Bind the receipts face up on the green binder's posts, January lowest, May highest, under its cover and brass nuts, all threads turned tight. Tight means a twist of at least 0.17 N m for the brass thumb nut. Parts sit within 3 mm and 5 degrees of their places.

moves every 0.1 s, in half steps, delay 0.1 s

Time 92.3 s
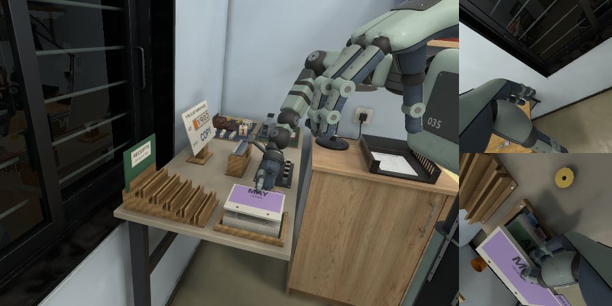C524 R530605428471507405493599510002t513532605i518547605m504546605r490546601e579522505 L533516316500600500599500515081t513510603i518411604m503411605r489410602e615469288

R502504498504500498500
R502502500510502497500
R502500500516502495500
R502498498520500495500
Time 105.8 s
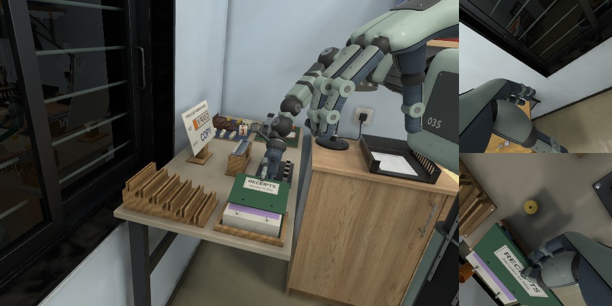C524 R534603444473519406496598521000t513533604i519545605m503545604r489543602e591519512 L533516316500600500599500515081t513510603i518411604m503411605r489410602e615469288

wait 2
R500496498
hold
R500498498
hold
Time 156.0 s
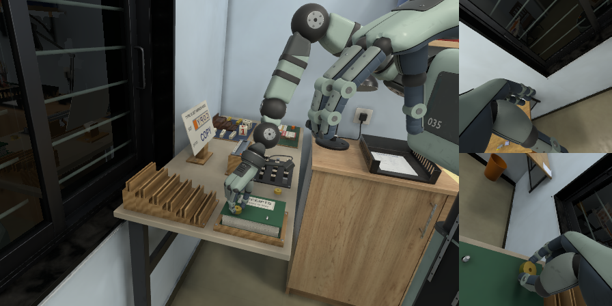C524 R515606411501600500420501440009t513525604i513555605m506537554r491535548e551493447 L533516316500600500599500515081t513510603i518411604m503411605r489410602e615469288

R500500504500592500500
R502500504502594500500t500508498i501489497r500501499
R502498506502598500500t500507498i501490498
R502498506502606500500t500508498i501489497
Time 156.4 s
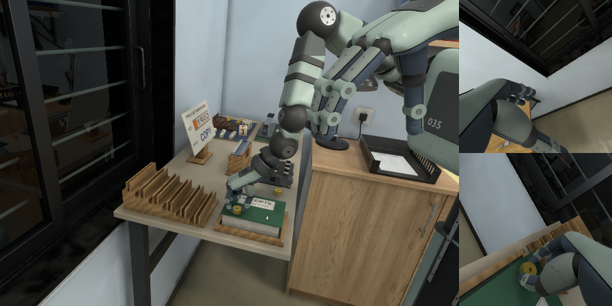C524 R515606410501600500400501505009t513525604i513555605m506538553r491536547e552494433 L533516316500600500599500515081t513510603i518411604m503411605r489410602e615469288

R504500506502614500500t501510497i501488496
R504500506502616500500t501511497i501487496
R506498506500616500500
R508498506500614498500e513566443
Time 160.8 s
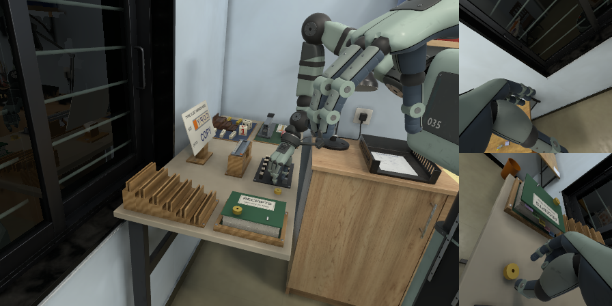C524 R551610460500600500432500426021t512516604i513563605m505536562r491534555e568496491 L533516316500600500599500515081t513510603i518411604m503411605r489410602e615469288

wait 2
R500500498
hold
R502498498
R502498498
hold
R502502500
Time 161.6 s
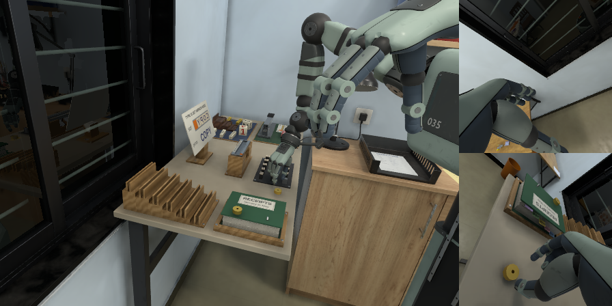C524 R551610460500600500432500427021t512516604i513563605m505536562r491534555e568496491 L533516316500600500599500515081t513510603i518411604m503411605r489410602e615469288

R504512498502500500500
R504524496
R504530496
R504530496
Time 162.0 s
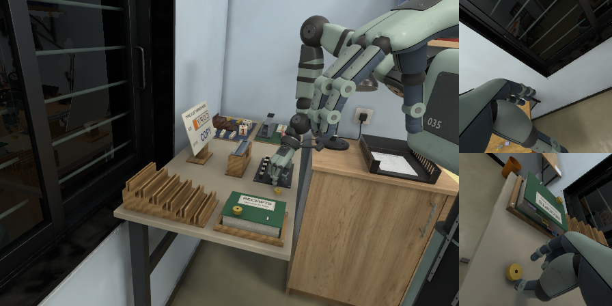C524 R551613460500600501432501427021t512516604i513563605m505536562r491534555e567498491 L533516316500600500599500515081t513510603i518411604m503411605r489410602e615469288

R502526498
R502520500
R502510500
hold
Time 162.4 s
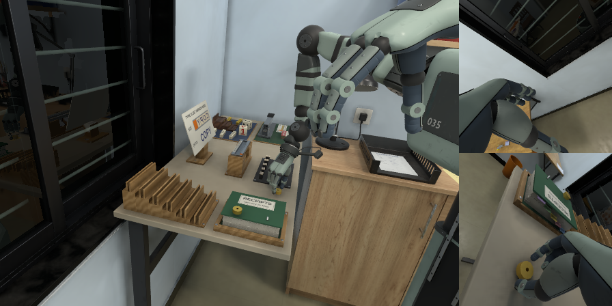C524 R551619459500600501432501427021t512516604i513563605m505536562r491534555e566505492 L533516316500600500599500515081t513510603i518411604m503411605r489410602e615469288

hold
Rt500501500i499499500
Rt500505500i499496500
hold
Rt500504500i500496500
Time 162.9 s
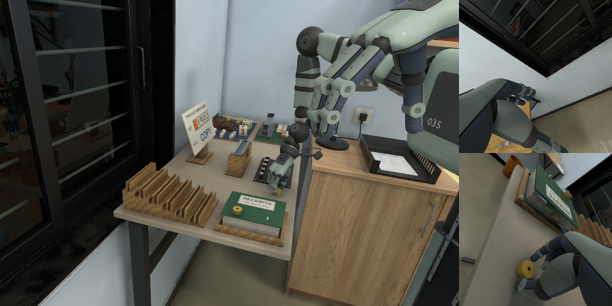C524 R551619459500600501432501427018t512518604i512561605m505536562r491534555e566505492 L533516316500600500599500515081t513510603i518411604m503411605r489410602e615469288

Rt500504500i500496500
Ri500496500
Rt500504500i500495500
Rt500504500i500495500
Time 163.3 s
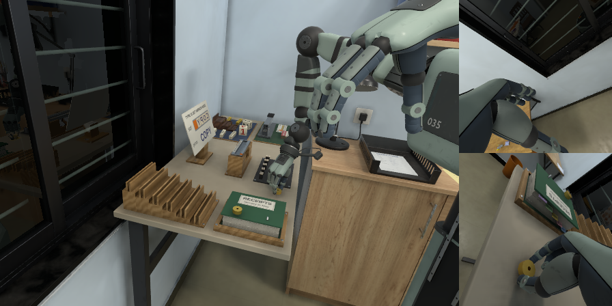C524 R551619459500600501432501427012t513522604i512557605m505536562r491534555e566505492 L533516316500600500599500515081t513510603i518411604m503411605r489410602e615469288

Rt500503499i500497499
Rt501508498i502492498m500500498r500500498
Rt501513496i502487496m500500497
Rr500500497
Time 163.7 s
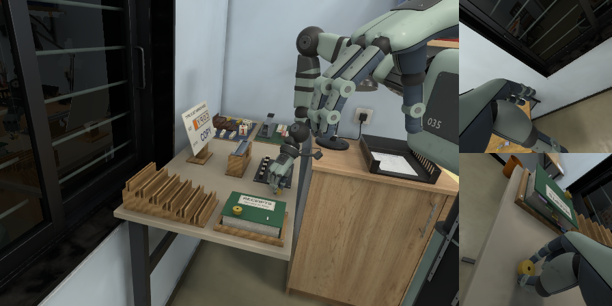C524 R551619459500600501432501427010t513524604i513556605m505536561r491534554e566505492 L533516316500600500599500515081t513510603i518411604m503411605r489410602e615469288

Rt501514496i502486496m500500497
Rr500500498
Rm500500497r500500498
Rr500500498
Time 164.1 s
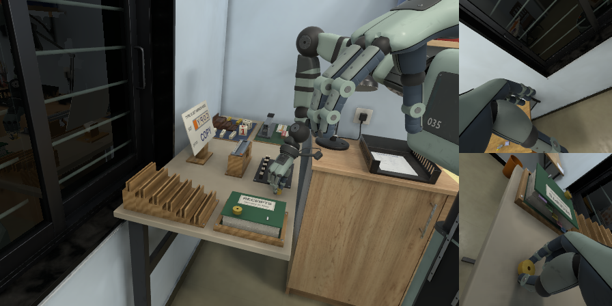C524 R551619459500600501432501427009t513524604i513555605m505536558r491534552e566505492 L533516316500600500599500515081t513510603i518411604m503411605r489410602e615469288

hold
Rm500500498r500501498
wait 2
R502484498m500501498r500501498
R502468496500498500500
R499450486500484500500
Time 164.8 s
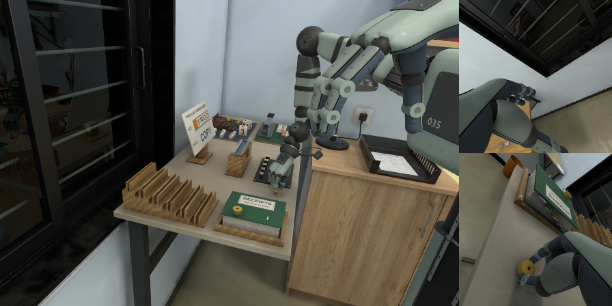C524 R551618459500600501432501427009t513524604i513555605m505537554r491535548e566504492 L533516316500600500599500515081t513510603i518411604m503411605r489410602e615469288

R493440474500468500500
R488440457500452500500
R485444445500438500500
R481446435500426500500
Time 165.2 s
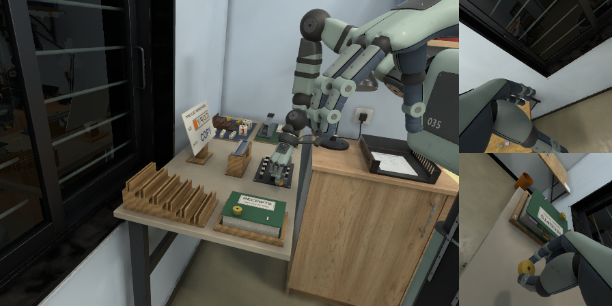C524 R550607454500600500450500414010t513524604i513555605m505537553r491536547e565492485 L533516316500600500599500515081t513510603i518411604m503411605r489410602e615469288

R480450427500420500500
R478464421500418500500
R478480419502418500500
R478494417500416500500
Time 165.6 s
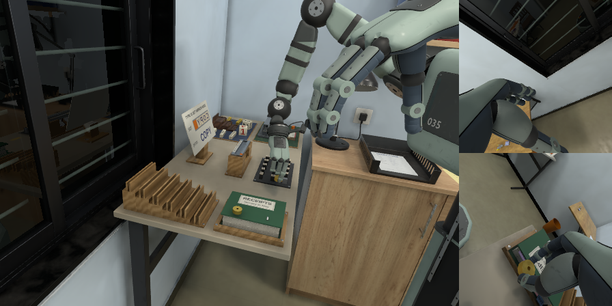C524 R545597439500600500505500400010t513524604i513555605m505537553r491536547e559483466 L533516316500600500599500515081t513510603i518411604m503411605r489410602e615469288

R478500417500416498500
R478504421500418498500
R480506427500420500500
R484508433500424500500
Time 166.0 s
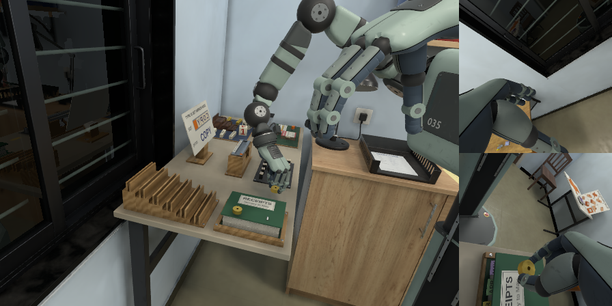C524 R539596421500600501563501422010t513524604i513555605m505537553r491536547e553488446 L532516316500600500599500515081t513510603i518411604m503411605r489410602e615469288

R485508441500432500500
R488506453500444500500
R492506466500458500500
R495504478498470500500
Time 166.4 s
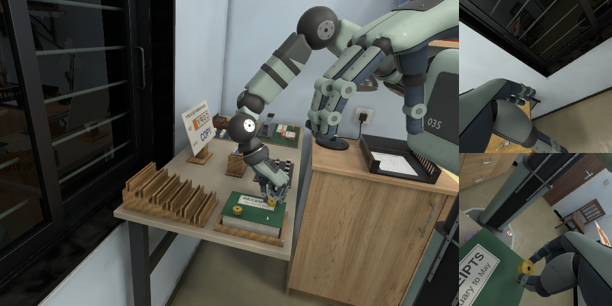C524 R535598408500600501593500463010t513524604i513555605m505537553r491536547e551497430 L533516316500600500599500515081t513510603i518411604m503411605r489410602e615469288

R497502486498482502500
R498500494500492502500
hold
R502498502500500500500
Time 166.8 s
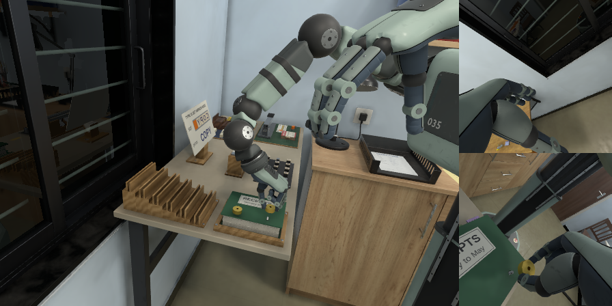C524 R534599404500600501598500478010t513524604i513555605m505537553r491536547e551500425 L533516316500600500599500515081t513510603i518411604m503411605r489410602e615469288

hold
R502500504t502514496m500501500
R502504504
R502506504
R502508504
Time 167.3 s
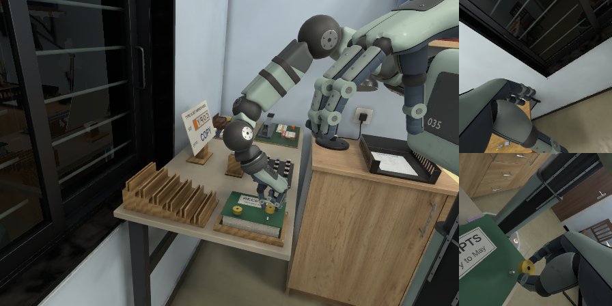C524 R534600404500600501598500478010t513524604i513555605m505538553r491536547e551500425 L533516316500600500599500515081t513510603i518411604m503411605r489410602e615469288

R502510506
R502510506
R500508506
R502508504
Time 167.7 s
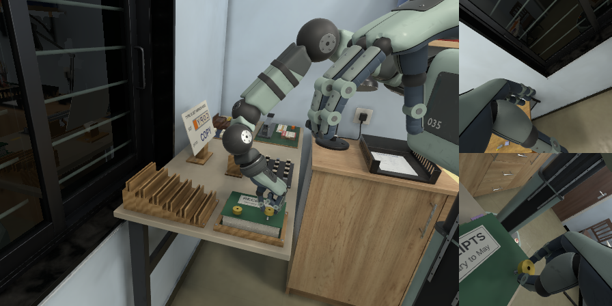C524 R534602405500600501598500478010t514524604i513555605m505538553r491536547e551502425 L533516316500600500599500515081t513510603i518411604m503411605r489410602e615469288

R502508504
R502508502
R502506502
R502506502
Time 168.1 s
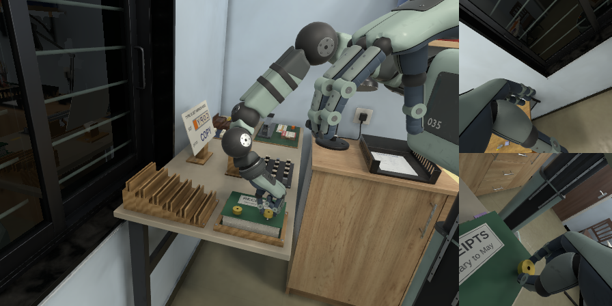C524 R534604405500600501598500478010t514524604i513555605m505538553r491536547e550504425 L533516316500600500599500515081t513510603i518411604m503411605r489410602e615469288

R502504502
R502504502
R504504502
R504506502
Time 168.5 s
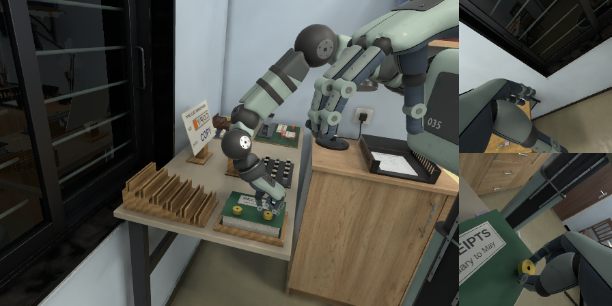C524 R534605405500600501598500478010t514524604i513555605m505538553r491536547e550505425 L533516316500600500599500515081t513510603i518411604m503411605r489410602e615469288

R502504502
R502498502
hold
hold
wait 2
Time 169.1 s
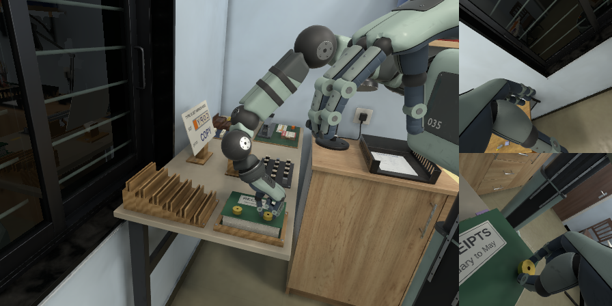C524 R534606405500600501598500478010t514524604i513555605m505538553r491536547e550506425 L533516316500600500599500515081t513510603i518411604m503411605r489410602e615469288

hold
R502500502498518500500
R502500502498542500500t501511497i501489497
R504498504498574500500t501510497i501490497
R504500504500600500500t501509498i501491498
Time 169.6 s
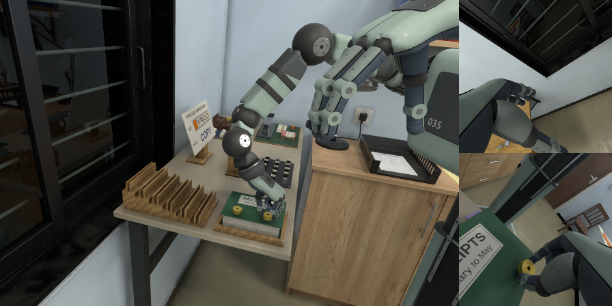C524 R534606405500600500591500458010t513524604i513555605m505538553r491536547e549505429 L533516316500600500599500515081t513510603i518411604m503411605r489410602e615469288

R502500502500614500500t501509498
R502498502498618500500t502508498i501492498
R504498502498618500500i500492498
R502500502500616500500t502507498i500494498
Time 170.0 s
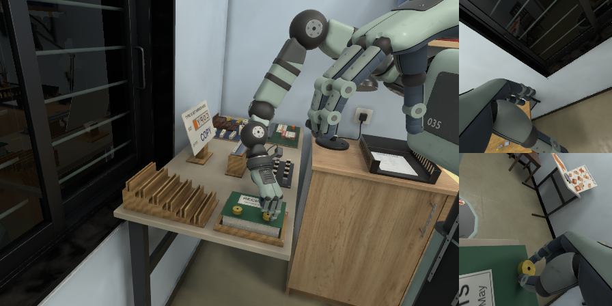C524 R534606405500600500529500404011t513524604i513555605m505538553r491536547e550497444 L533516316500600500599500515081t513510603i518411604m503411605r489410602e615469288

R502500502500614500500t502506499m500499501r500500501
R504500502500614500500
R502500500500604500500t502508498i501491498
R502500500500594500500t502511497i502487497e499496472
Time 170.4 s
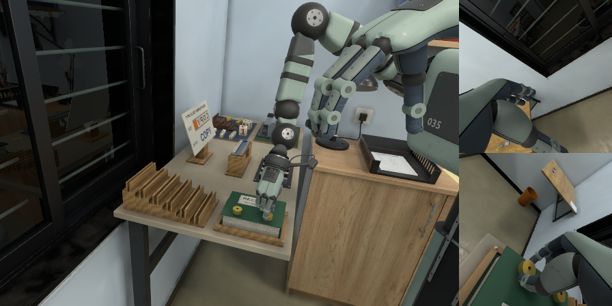C524 R534606406501600500447500415010t513524604i512556605m505537554r491536548e552493451 L533516316500600500599500515081t513510603i518411604m503411605r489410602e615469288

R504500500500586500500r500500499
R504500500500576500500m500501499
R504500500502572500500t502508498i502489497
R504502498502570500500t501506498i501491497
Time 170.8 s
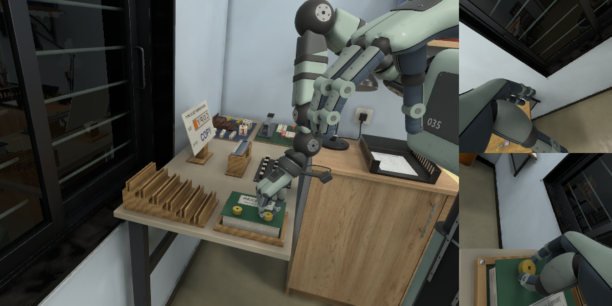C524 R534606406501600499408501461010t513525604i513556606m505538553r491536547e552491442 L532516316500600500599500515081t513510603i518411604m503411605r489410602e615469288

R504502498500572500500t501505499i501492498
R502500500500576500500m500500501
R502500500502580500500t502509498i502488497r500500501
R502502498502594500500t502512497i502486496
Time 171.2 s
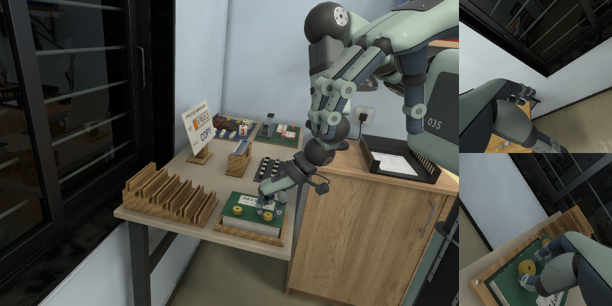C524 R534606406501600499401501514011t513524604i513556605m505538553r491536547e553494424 L533516316500600500599500515081t513510603i518411604m503411605r489410602e615469288

R502502500502610500500t502511497r500501500
R502500500502616500500i502488496m500500499
R502500500500618498500t502510497i502489497
R504502500500618498500i501490497e501542478
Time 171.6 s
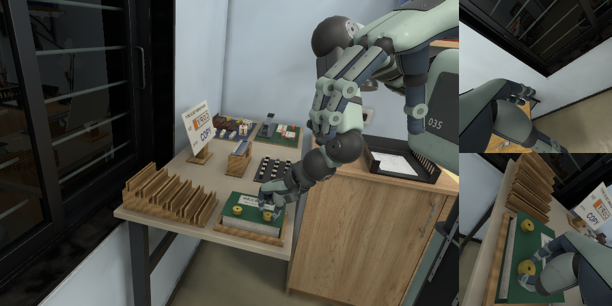C524 R534606405500600500440500580010t513524604i513555605m505538553r491537547e555501413 L533516316500600500599500515081t513510603i518411604m503411605r489410602e615469288

R504502500500614498500t501508498i500492498e503540478
R502500500500602500500t500503500i500497500e507532476
R502500500500582500500t499500500i501500500e507524480
Rt500499500i501501500
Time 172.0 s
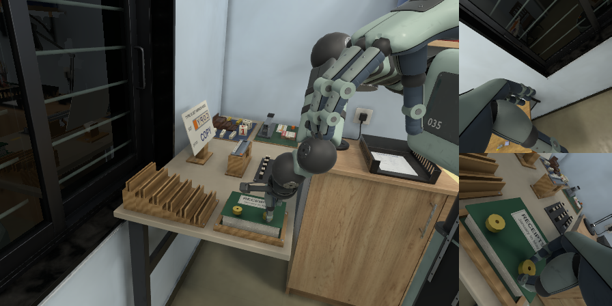C524 R534606405500600500516500599011t513524604i513556606m505538553r491537547e556508409 L533516316500600500599500515081t513510603i518411604m503411605r489410602e615469288

R504500500498494500500
R504500502500442500500t501499500i500500499
R502500504500402500500t501497500i500502500
R502498502500384500500t500493500i500506500m500499503r500499502e504462508
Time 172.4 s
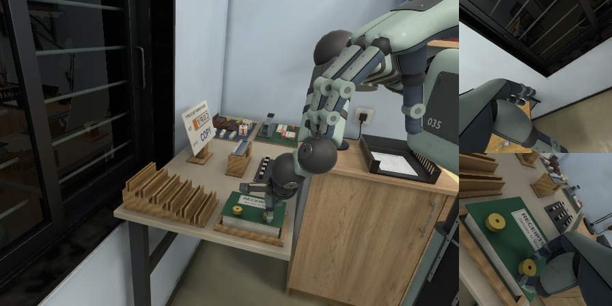C524 R534606405500600500499500600013t513522604i513558605m505538553r491537547e557507408 L532516316500600500599500515081t513510603i518411604m503411605r489410602e615469288

R504498502500380502500m500499506r500498505e490472530
R502500502498380502500i499503500m500498506r500498506e482480545
R500500502498380500500m500500506r500499505e479482557
R500498502500390502500m500500504r500499503
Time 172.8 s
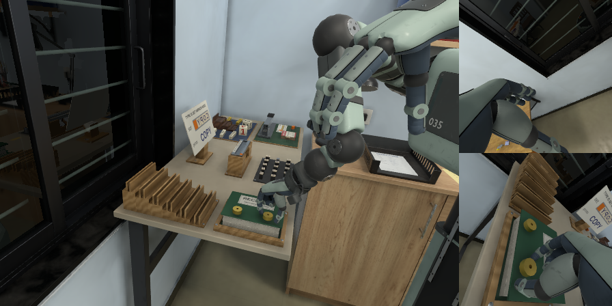C524 R534606405501600500422501562021t513516604i513563605m505536558r491534553e556500413 L533516316500600500599500515081t513510603i518411604m503411605r489410602e615469288

R500498502500396502500
R500496500500408502500r500500501
R502498502498422502500m500500501
R502498504500428500500
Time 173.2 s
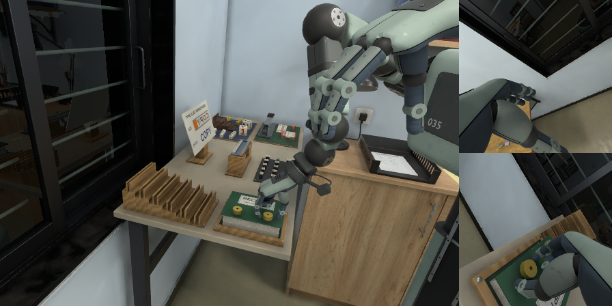C524 R534606405500600500400501494022t513516604i512563605m505536562r491534555e553495426 L533516316500600500599500515081t513510603i518411604m503411605r489410602e615469288

R498498504500432500500e493492600
R498498502500430500500
R498498502498426502500
R498496500498424502500
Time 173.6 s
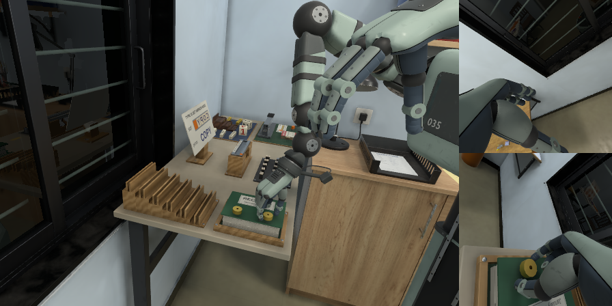C524 R534606406501600501416501445022t513516604i512563605m505536562r491534555e551492445 L533516316500600500599500515081t513510603i518411604m503411605r489410602e615469288

R500498500500412500500
R500498500500394500500
R500500500500380500500
R502500500500378500500
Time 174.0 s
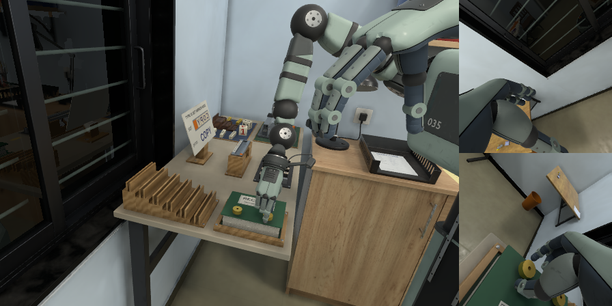C524 R534606406500600500471500404022t513516604i512563605m505536562r491534555e552493454 L533516316500600500599500515081t513510603i518411604m503411605r489410602e615469288

R504500500500378500500
R504500500500380500500
R504498500500380500500
R504498500500380500500t500501500i500499500
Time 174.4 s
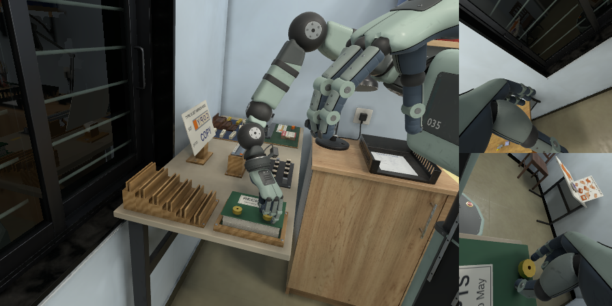C524 R533606406499600500558500418022t513516604i512563605m505536562r491534555e549498444 L533516316500600500599500515081t513510603i518411604m503411605r489410602e615469288

R506500500502380500500t500504500i500496500
R506500500502382500500t500505500i500495500
R504498500500402500500i500495500
R504498500500426500500t500504500i500495500
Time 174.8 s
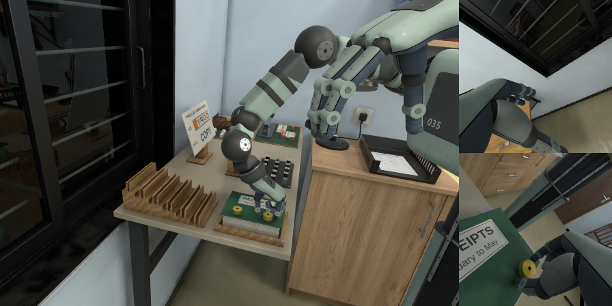C524 R534606405500600500600500492016t513520604i513560605m505536562r491534555e550506425 L533516316500600500599500515081t513510603i518411604m503411605r489410602e615469288

R502498504500472500500t500504500i500496500
R502500504500520500500t500503499i501496499
R502500506500566500500t500508498i501492498m500500498r500500498
R502500506500598500500t501513496i502488496m500500497
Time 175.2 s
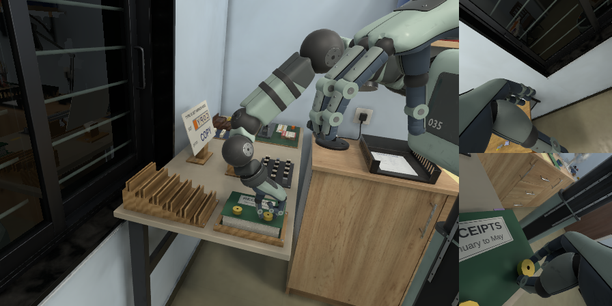C524 R534606405500600500600500501011t512522604i513555605m505536562r491534555e552507419 L533516316500600500599500515081t513510603i518411604m503411605r489410602e615469288

R502498504500614500500i501488497r500500498
R502498502500618500500t504513497i502488496m500500497r500500498e491468598
R502498502498618500500r500500498
R504498502498616500500t504512497m500500497r500500498
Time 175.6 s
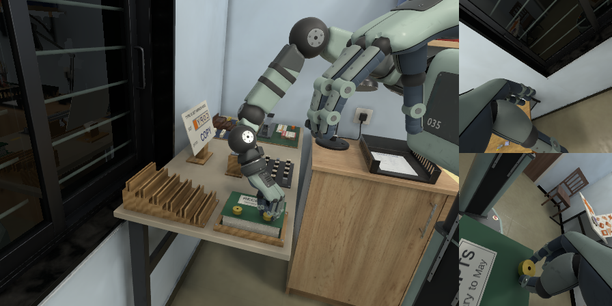C524 R534606405500600500568500427009t511524604i513554605m505536558r491534552e549501437 L533516316500600500599500515081t513510603i518411604m503411605r489410602e615469288

R504498502500616498500r500500498
R504498502500616498500
R504498502500616500500t505513497m500500498r500501498
R504498500500614500500
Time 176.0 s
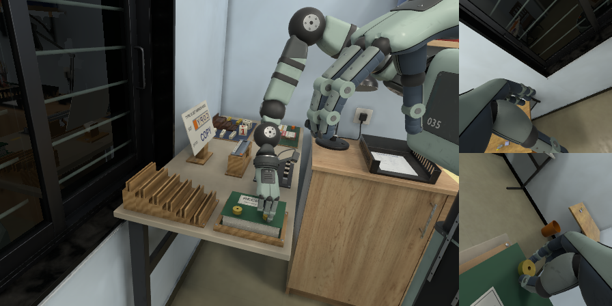C524 R534606405501600500489500401009t511524604i514554605m505536556r491534550e551495452 L533516316500600500599500515081t513510603i518411604m503411605r489410602e615469288

R506498500500604500500
R506498500500592502500m500501498r500501498
R506500498500584500500
R506500498500576500500
